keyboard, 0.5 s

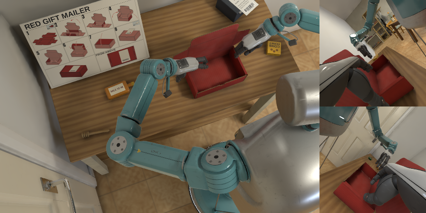R 328 1240 583, -23 97 -11, -89 -25 -38, 18, tips 15 24 124, 15 69 125, 7 43 74. L 134 1239 506, 24 96 12, -87 26 -41, 96, tips 15 12 123, 21 -106 124, 4 -106 126. Base. Camera 2139, 1 96 29, 100 -1 0

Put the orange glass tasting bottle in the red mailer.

R> z78 thumb 0 -36 -3 index 6 34 -3 middle -3 62 50
